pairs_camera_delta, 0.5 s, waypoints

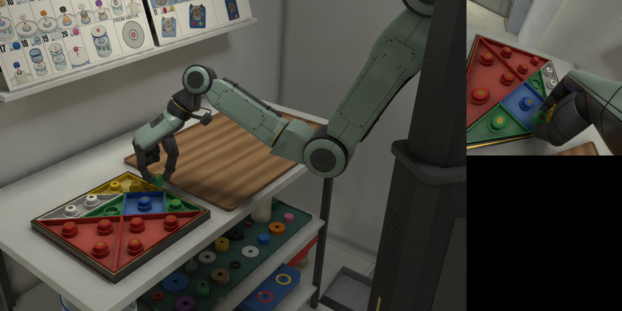R -190 50 1247, 0 88 48, -96 14 -26, 12, tips 20 32 149, 22 73 150, 8 54 76, -13 51 67. Base. Camera 718, 1 -88 -48

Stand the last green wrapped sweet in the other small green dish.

position x=-96 y=+41 z=-52 rotation rx=-0.1 ry=-6.5 rz=-2.8 grip=-12 thumb thumb_x=+1 thumb_y=+10 thumb_z=-2 index index_x=+0 index_y=-9 index_z=-2 middle middle_x=+0 middle_y=+0 middle_z=+0 ring ring_x=+0 ring_y=+0 ring_z=+0 | base forward=+0 left=+0 turn_left=+0.0
